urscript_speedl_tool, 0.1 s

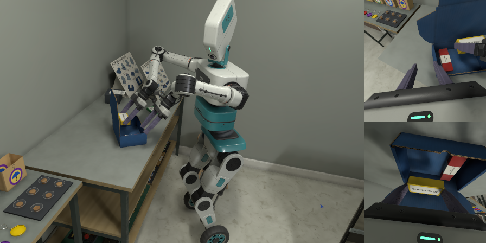R -282 755 1435, -60 76 -24, 37 0 -93, 104. L -138 730 1286, -59 77 -23, -37 -1 93, 55. Base. Camera 1663, 4 46 89, 100 -9 0

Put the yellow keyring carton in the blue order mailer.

speedl(in_tool([0.090, 0.002, 0.101, 0.00, 0.00, 0.00]), a=5) # right
rq_move(54) # right
speedl(in_tool([0.000, 0.000, 0.000, 0.00, 0.00, 0.00]), a=5) # left
rq_move(145) # left
set_base([0.000, 0.000, 0.00])
